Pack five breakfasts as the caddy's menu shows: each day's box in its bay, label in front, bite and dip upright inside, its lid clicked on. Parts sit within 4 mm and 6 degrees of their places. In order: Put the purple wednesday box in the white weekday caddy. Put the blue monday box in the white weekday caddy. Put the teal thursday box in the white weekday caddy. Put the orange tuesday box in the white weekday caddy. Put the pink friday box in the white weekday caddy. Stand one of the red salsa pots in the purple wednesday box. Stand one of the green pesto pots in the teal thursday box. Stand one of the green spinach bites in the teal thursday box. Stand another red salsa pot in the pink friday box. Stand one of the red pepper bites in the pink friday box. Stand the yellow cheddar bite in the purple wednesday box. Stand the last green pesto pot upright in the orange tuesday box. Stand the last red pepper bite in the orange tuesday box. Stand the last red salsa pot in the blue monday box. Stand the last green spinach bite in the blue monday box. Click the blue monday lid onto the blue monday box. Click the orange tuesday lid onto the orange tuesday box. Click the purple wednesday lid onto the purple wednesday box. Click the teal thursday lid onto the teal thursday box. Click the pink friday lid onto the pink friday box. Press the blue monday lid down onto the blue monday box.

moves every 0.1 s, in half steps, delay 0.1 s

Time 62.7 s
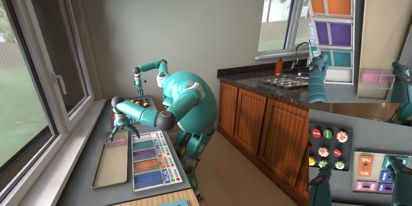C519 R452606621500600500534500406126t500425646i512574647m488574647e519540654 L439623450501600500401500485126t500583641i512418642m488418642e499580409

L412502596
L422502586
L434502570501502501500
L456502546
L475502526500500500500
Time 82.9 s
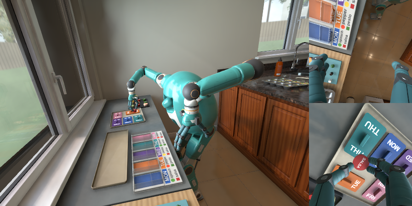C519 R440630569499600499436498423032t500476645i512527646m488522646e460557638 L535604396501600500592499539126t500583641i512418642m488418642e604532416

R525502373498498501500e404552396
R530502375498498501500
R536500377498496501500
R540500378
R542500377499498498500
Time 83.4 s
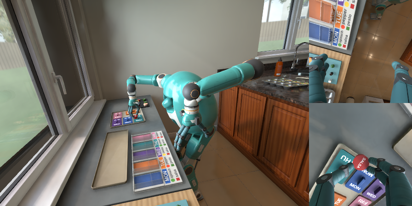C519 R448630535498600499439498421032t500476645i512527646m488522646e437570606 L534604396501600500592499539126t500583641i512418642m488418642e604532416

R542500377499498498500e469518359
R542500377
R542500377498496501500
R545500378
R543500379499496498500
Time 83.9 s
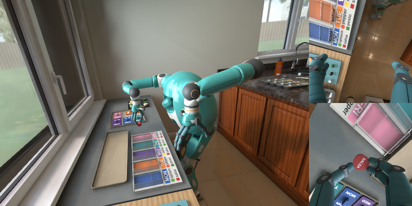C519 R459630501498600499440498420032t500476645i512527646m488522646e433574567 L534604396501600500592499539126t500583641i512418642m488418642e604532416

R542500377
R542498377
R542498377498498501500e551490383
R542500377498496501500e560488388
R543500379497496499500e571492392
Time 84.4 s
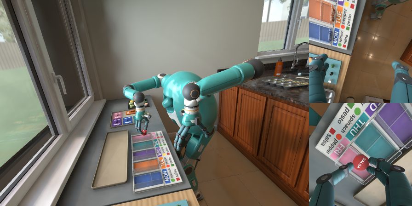C519 R470630467498600499442499419032t500476645i512527646m488522646e446573534 L534604396501600500592499539126t500583641i512418642m488418642e604532416

R542502381e580494399
R537500394497498499500
R530504415498496501500
R517506444
R507508471
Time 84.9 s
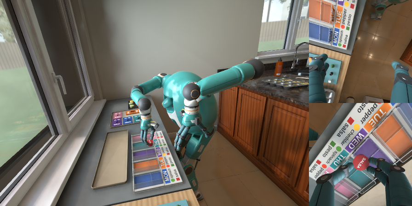C519 R480631439499600500444499417032t500476645i512527646m488522646e466572512 L535604396501600501592499539126t500583641i512418642m488418642e604532416

R501504487
R501502493
hold
hold
R500500500
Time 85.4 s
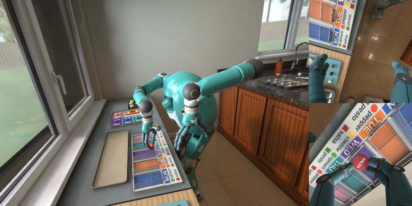C519 R481631436498600498444498417032t500476645i512527646m488522646e468572511 L534604396501600501592499539126t500583641i512418642m488418642e604532416

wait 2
R496512502
R491526504
R490532502
R494532501499500498500
R498528501
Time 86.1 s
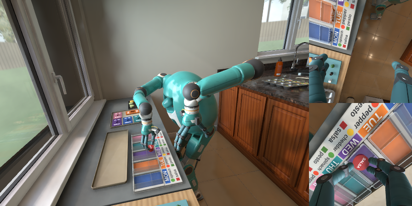C519 R479637437499600498444498417032t500476645i512527646m488522646e468576512 L534604396501600501592499539126t500583641i512418642m488418642e604532416

R498522501
R500512500
hold
hold
R500500500t500503500m500498500
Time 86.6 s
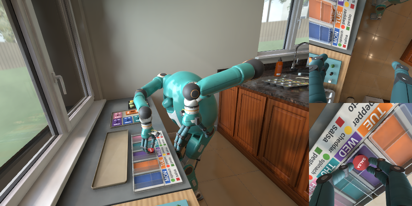C519 R479641437499600498444498417032t500476645i512527646m488522646e468578512 L535604396501600501592499539126t500583641i512418642m488418642e604532416

Rt500501500i500499500m500499500
Rt500499500i500501500m500501500
Rt500499500i500502500m500502500
hold
Rt500499500m500502500
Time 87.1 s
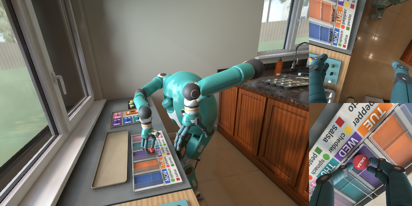C519 R479641437499600498444498417035t500474645i512528646m488523646e468578512 L535604396501600501592499539126t500583641i512418642m488418642e604532416

Ri500498500m500503500
Rt500498500i500498500
hold
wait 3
R500492500
R500484500
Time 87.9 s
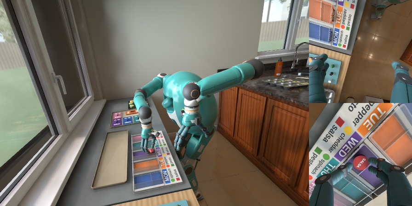C519 R479640437499600498444498417037t500472645i512527646m488526646e468578512 L534604396501600501592499539126t500583641i512418642m488418642e604532416

R500480500
R500482500
R500490500
hold
hold
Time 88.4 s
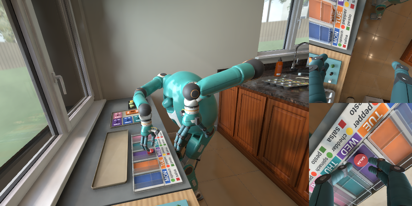C519 R479637437499600498444498417037t500472645i512527646m488526646e467576512 L535604396501600501592499539126t500583641i512418642m488418642e604532416

Rt500508500i500492500m500492500
Rt500512500i500489500m500489500
Rt500509500i500492500m500492500
Rt500503499i500497499m500497499
Rt500503500i500497500m500498500
Rt500502500i500499500m500499500
Rt500504499i500497500m500497500
Rt500501500i500498500m500498500
Rt500502500i500499500m500499500
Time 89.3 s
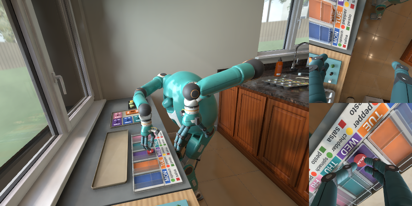C519 R479637437499600498444498417013t500485645i512515646m488515646e467576512 L535604396501600501592499539126t500583641i512418642m488418642e604532416

Rt500503499i500498499m500498499
R502504499t500501500i500499500m500500501
R503510497t500502499i500497499m500497499
R503516497t500499501i500501501m500501501
R501516497t500498501i500500501m500500501
R500512500i500501501m500501501
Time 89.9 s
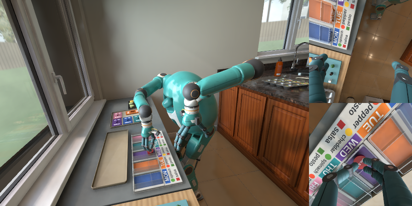C519 R479639436499600498444498417012t500486645i512514646m488514646e469577511 L535604396501600501592499539126t500583641i512418642m488418642e604532416

hold
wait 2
R499502498
hold
R504502498
R506502499
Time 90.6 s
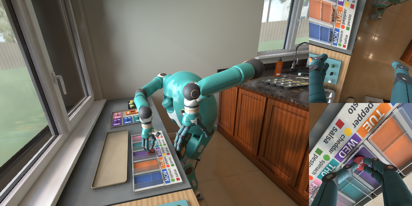C519 R479640436499600498444498417013t500485645i512515647m488515647e469578511 L535604396501600501592499539126t500583641i512418642m488418642e604532416

R506502499
R506502499
R506502499
hold
R502496499
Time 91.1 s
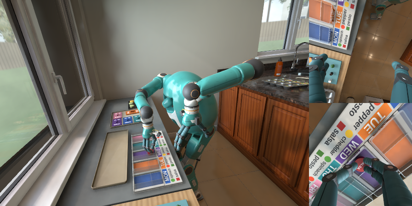C519 R481640436499600498444498417013t500485645i512515647m488514647e469578511 L535604396501600501592499539126t500583641i512418642m488418642e604532416

R500486500t500499501e497484499
R500472500t500499500
R500462500
R500466500
R500478500
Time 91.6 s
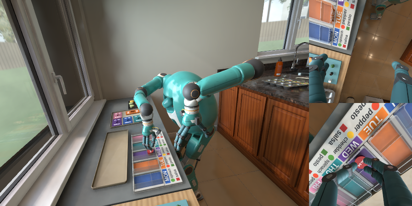C519 R481634436499600498444498417014t500484645i512515647m488515647e468573511 L535604396501600501592499539126t500583641i512418642m488418642e604532416

R500488500
R500494500
hold
hold
hold
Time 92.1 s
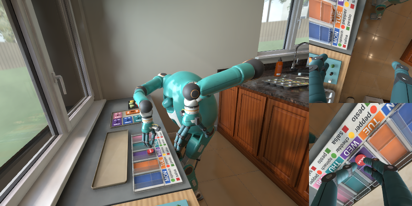C519 R481632436499600498444498417014t500484645i512515647m488515647e468572511 L535604396501600501592499539126t500583641i512418642m488418642e604532416

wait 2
R498512501501500502500
R496522502
R494532501
R494534501
R496528500
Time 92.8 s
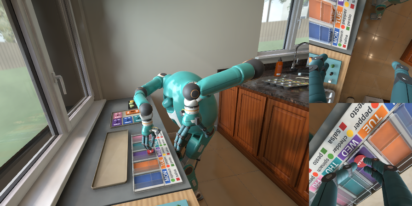C519 R480638436498600499444498417014t500484645i512515647m488515647e469576511 L534604396501600501592499539126t500583641i512418642m488418642e604532416

R497518499
R500508500
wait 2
R500502500
R500504500
R502502499
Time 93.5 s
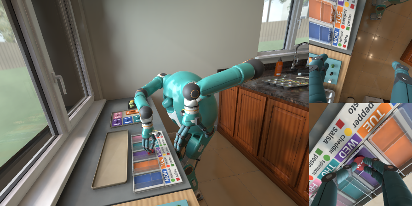C519 R480640436498600498444498417014t500484645i512515647m488515647e469577511 L535604396501600501592499539126t500583641i512418642m488418642e604532416

R504502500
R506502499
R506502499t500500501
hold
R503500501
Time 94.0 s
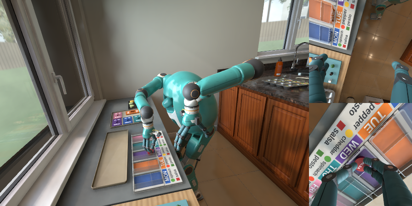C519 R481640436498600498444498417013t500484646i512514647m488514647e469577511 L535604396501600501592499539126t500583641i512418642m488418642e604532416

R502494499
R500486500
R500472500t500500499
R500462500
R500466500
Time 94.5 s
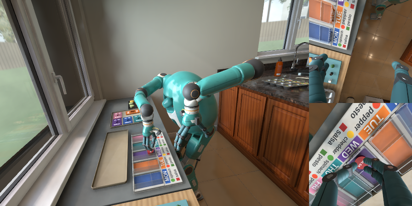C519 R481635436498600498444498417013t500484645i512515647m488515647e469575511 L534604396501600501592499539126t500583641i512418642m488418642e604532416

R500478500
R500490500
R500494500
hold
hold
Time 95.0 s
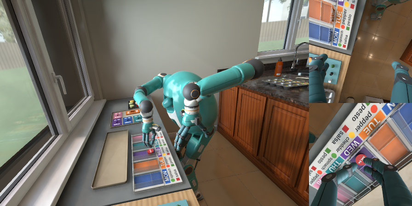C519 R481631436498600499444498417013t500484645i512515647m488515647e469573511 L535604396501600501592499539126t500583641i512418642m488418642e604532416

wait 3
R497512499
R494524501498500501500
R494532501
R494534501e499512503
R496528500
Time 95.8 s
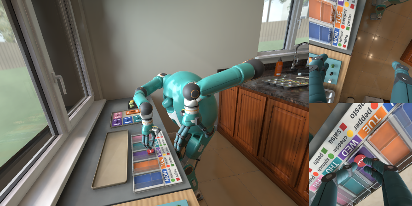C519 R480637436498600498444497417013t500484645i512515647m488515647e468576511 L534604396501600501592499539126t500583641i512418642m488418642e604532416

R497518499
R500508500499500498500
R500502500
hold
hold
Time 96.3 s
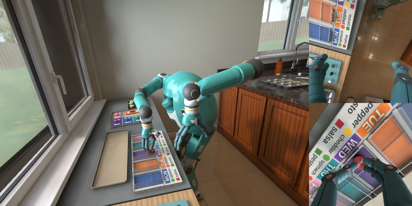C519 R479640436499600497444497417013t500484645i512515647m488515647e468577511 L535604396501600501592499539126t500583641i512418642m488418642e604532416

R500502500
hold
R503502501
R506502499
R508502499t500500501
R506502499
R504502500
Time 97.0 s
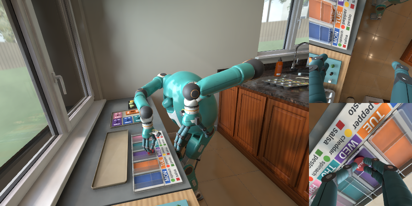C519 R480640436499600497444497417013t500485645i512515647m488514647e469577511 L535604396501600501592499539126t500583641i512418642m488418642e604532416

hold
R500496500
R500486500t500498501
R500472500t500499500
R500462500
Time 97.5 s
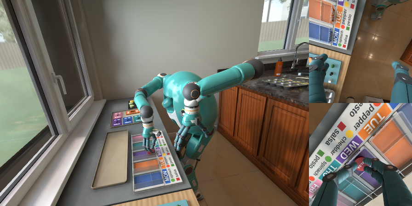C519 R481638436499600498444497417013t500484646i512515647m488515647e468576511 L534604396501600501592499539126t500583641i512418642m488418642e604532416

R500466500
R500478500
R500488500
hold
hold
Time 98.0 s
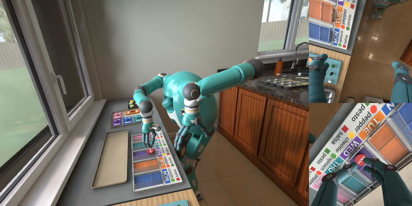C519 R481632436499600497444497417013t500484646i512515647m488515647e468573511 L535604396501600501592499539126t500583641i512418642m488418642e604532416

hold
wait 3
R497510499
R496522500
R496530500
R496534500
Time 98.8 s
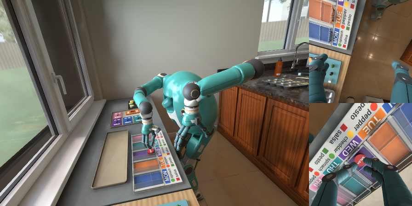C519 R480636436499600498444497417013t500484646i512515647m488515647e468575511 L535604396501600501592499539126t500583641i512418642m488418642e604532416

R497528499
R500518500503500501500
R500508500
R498502501500500500500
hold
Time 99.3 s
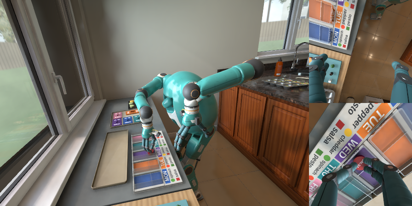C519 R480640436498600498444498417013t500484646i512515647m488515647e469577511 L535604396501600501592499539126t500583641i512418642m488418642e604532416

hold
hold
R502502499
hold
R504502500
R506502499
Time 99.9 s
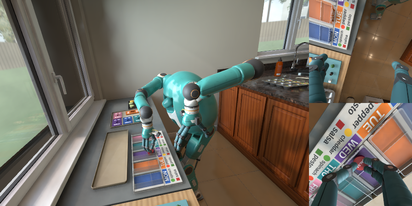C519 R480640436499600498444498417013t500484646i512515647m488515647e469578511 L535604396501600501592499539126t500583641i512418642m488418642e604532416

R506502499
hold
R502500499
R500494500
R500486500
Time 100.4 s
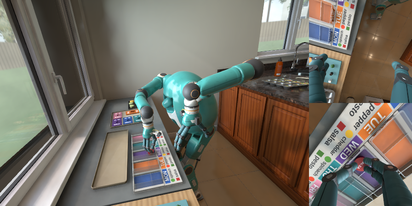C519 R481640436499600498444498417013t500484645i512515647m488515647e469577511 L534604396501600501592499539126t500583641i512418642m488418642e604532416

R500472500
R500462500e496472500
R498466501
R500478500
R502488499
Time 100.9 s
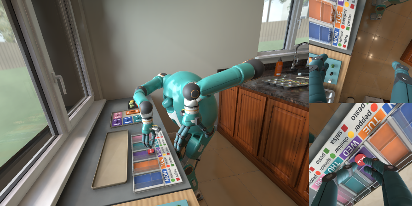C519 R481632436499600498444498417013t500484646i512515647m488515647e468572511 L535604396501600501592499539126t500583641i512418642m488418642e604532416

R500494500
hold
hold
R500500500
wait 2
R497500512
R490500531t500496500i500504500m500504500
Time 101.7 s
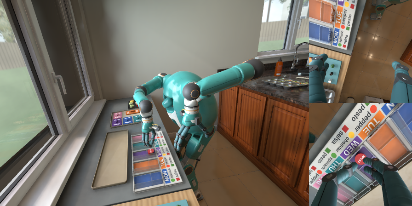C519 R481631436499600498444498417013t500484646i512515647m488515647e467572511 L535604396501600501592499539126t500583641i512418642m488418642e604532416

R478500555t500488500i500512500m500512500
R470498581500498500500t500484500i500516500m500516500
R461500605t500487500e412506589
R456500620500498500500i500508500e413504606
R455500627e424506614
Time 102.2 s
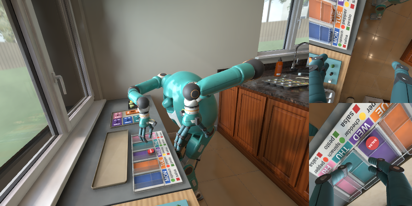C519 R473631457498600498445497417043t500469646i512529647m488529647e447574532 L534604396500600501592499539126t500583641i512418642m488418642e604532416

R454500629502498499500e436504618
R454502629502498499500e445502624
R454500629502498499500
R454500629503498501500
R454500629503498501500
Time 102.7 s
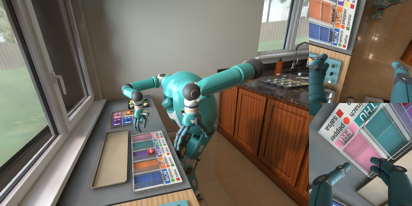C519 R461631492499600497447497416047t500468646i512531647m488531647e433575567 L534604396500600501592499539126t500583641i512418642m488418642e604532416

R455502627502496499500
R455500627
R455500627e522476643
R455500627503498501500e536468641
R458502628e551466641
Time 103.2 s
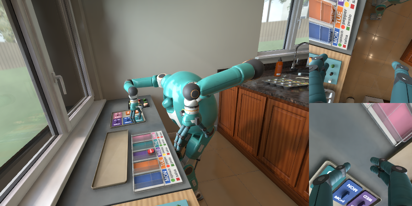C519 R449631527499600498448497414047t500468646i512531647m488531647e437570606 L534604396500600501592499539126t500583641i512418642m488418642e604532416

R460502629500498500500e568460634
R468500630500498500500e582454626
R473500632502498499500e591448608
R480500633502498499500e603434595
R486500633
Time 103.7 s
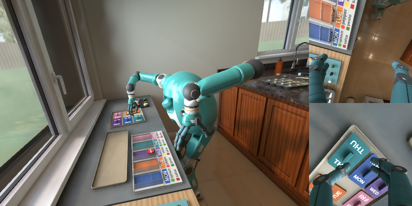C519 R440632564499600498450497413047t500468646i512531647m488531647e461556639 L534604396500600501592500539126t500583641i512418642m488418642e604532416

R495500633500498500500
R501498633
R509500634503498501500
R513500634503496501500
R515500633500496500500
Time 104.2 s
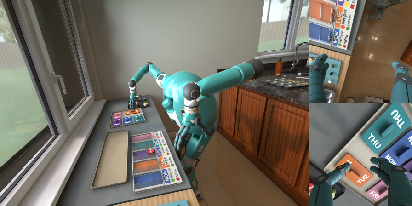C519 R441632601499600498452498412047t500468646i512531647m488531647e491537649 L535604396500600501592499539126t500583641i512418642m488418642e604532416

R516500631
R517500632500498500500e565472500
R517500632e553484501
R517500632500496500500e542492501
R517502632e529500502
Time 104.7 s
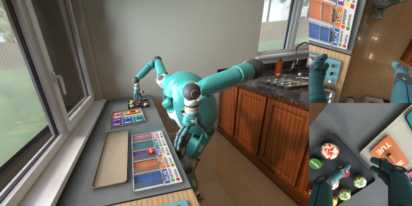C519 R446632638499600497453497412047t500468646i512531647m488531647e508530649 L535604396500600501592499539126t500583641i512418642m488418642e604532416

R517500632e520508506
R517500632503496501500
R517500632
R518502630500498500500
R514502616500498500500
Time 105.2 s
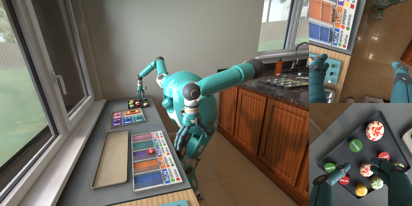C519 R451632674499600498455497411047t500468646i512531647m488531647e510534652 L535604396500600501592499539126t500583641i512418642m488418642e604532416

R511500595
R508500564
R505500537
R502500519
R500500509
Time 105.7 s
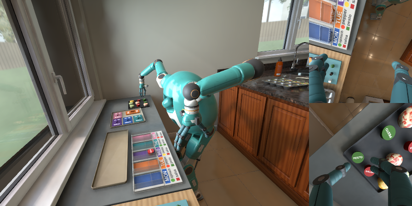C519 R454632694499600498456497410047t500468646i512531647m488531647e507539653 L535604396501600501592499539126t500583641i512418642m488418642e604532416

R499500503
hold
hold
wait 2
R500514500500498500500
R501528502
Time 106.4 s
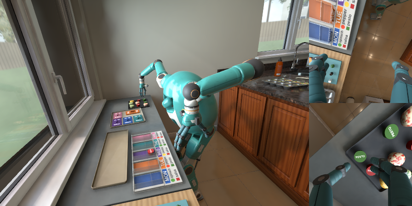C519 R454633694499600498457498410047t500468646i512531647m488531647e506539654 L535604396501600501592499539126t500583641i512418642m488418642e604532416

R501538502
R501542502
R500538500
R502528499
R502516499
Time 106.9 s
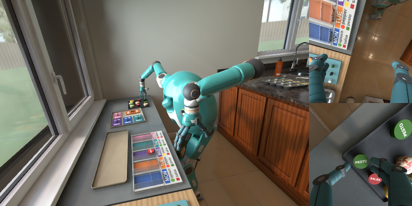C519 R454643695499600498457498410047t500468646i512531647m488531647e502543654 L534604396501600501592499539126t500583641i512418642m488418642e604532416

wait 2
Rt500504500i500495500m500495500
Rt500508500i500492500m500492500
Rt500504499i500497499m500497499
Rt500505499i500496499m500496499
Rt500505499i500496499m500496499
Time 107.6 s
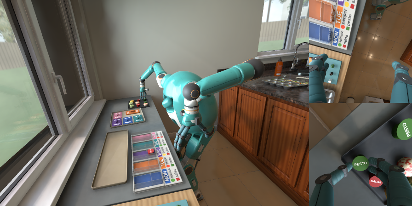C519 R455643695499600498457498410037t500473645i512527647m488526646e502543654 L535604396501600501592499539126t500583641i512418642m488418642e604532416

hold
hold
Ri500495499
hold
hold
R500488500t500504499
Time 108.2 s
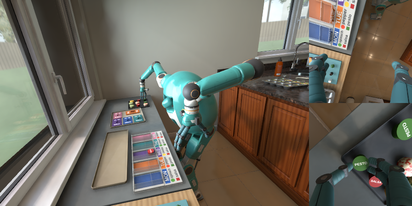C519 R455643695499600498457498410033t500474645i512526646m488523646e502543654 L535604396501600501592499539126t500583641i512418642m488418642e604532416

R500470500
R499446498
R498428490
R493434455
R489456415
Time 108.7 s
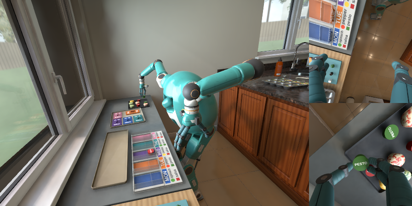C519 R454629690499600498457498410033t500474645i512526646m488523646e509537653 L535604396501600500592499539126t500583641i512418642m488418642e604532416

R483478387500502500500
R480494375
R480504371500502500500
R482506370
R482504370497504499500
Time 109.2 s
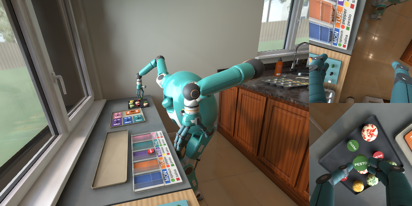C519 R448627657498600499456498410033t500474645i512526646m488523646e512528648 L535604396501600500592499539126t500583641i512418642m488418642e604532416

R480504371
R480506371500502500500e468506501
R480506371500502500500e458516503
R480504371499504498500e445522504
R482504370e433532506
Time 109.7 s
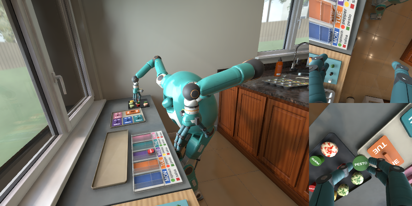C519 R442628621499600499453498412033t500474645i512526646m488523646e501531648 L535604396501600501592499539126t500583641i512418642m488418642e604532416

R483504372498504501500
R485504371
R491504371500504500500
R498504372
R506502370498504501500
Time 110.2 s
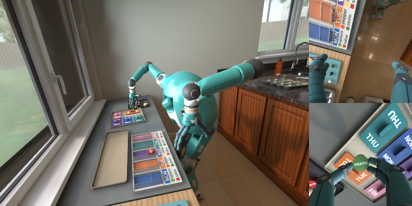C519 R439629585499600499451498413033t500474645i512526646m488523646e476546647 L534604396501600501592499539126t500583641i512418642m488418642e604532416

R511502371
R518502372e391576426
R524502371500502500500e395568404
R533500372500504500500e403562390
R538500374e416554379
